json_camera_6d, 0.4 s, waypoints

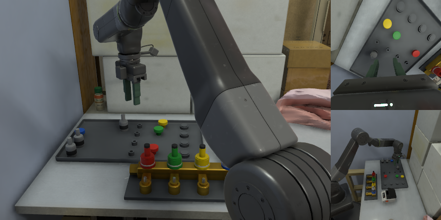R -107 -36 965, 2 92 39, 62 29 -73, 41. Base. Camera 1228, -1 -92 -39
{"arm": {"position": [-0.107, -0.036, 0.965], "rotation": [0.785, -0.254, 0.566, 0.620, 0.294, -0.728], "gripper": 0.041}, "base": [0.000, 0.000, 0.000]}

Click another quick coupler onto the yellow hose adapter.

{"arm": {"position": [-0.147, -0.007, 1.019], "rotation": [0.780, -0.256, 0.571, 0.626, 0.290, -0.724], "gripper": 0.041}, "base": [0.000, 0.000, 0.000]}
